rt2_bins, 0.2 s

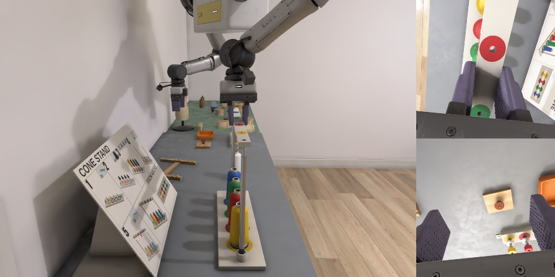R 110 -300 211, 0 0 -100, -57 -82 0, 94. L 236 461 310, 13 26 -96, 88 -47 -1, 25. Base. Camera 659 1133 497, -43 -86 -29, -89 45 -1

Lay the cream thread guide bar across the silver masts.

0 128 128 128 128 128 128 0 128 128 124 128 127 129 214 128 128 128
